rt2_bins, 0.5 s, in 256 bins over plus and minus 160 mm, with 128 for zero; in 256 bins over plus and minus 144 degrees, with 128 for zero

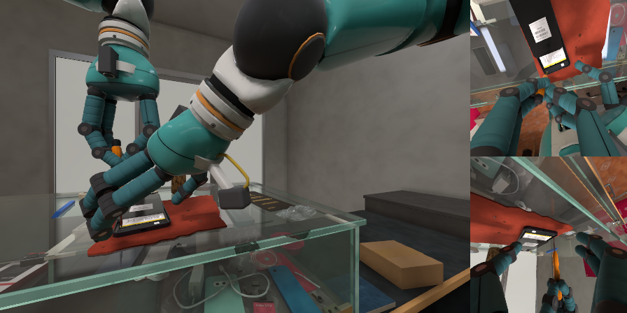R 429 -8 46, 56 46 -69, -63 77 0, 85, tips 0 -51 145, 12 51 147, -12 51 147. L 458 25 110, -1 0 -100, -30 -95 0, 0, tips 0 3 143, 12 -6 145, -12 -5 145. Base. Head -22 0. Camera 191 -34 113, 92 -38 0, -38 -92 0

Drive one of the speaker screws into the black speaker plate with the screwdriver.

0 128 128 128 128 128 128 83 128 128 128 128 128 128 128 128 128 131 129 129 128 128 178 255 128 128 128 128 128 128 128 128 128 128 128 128 128 128
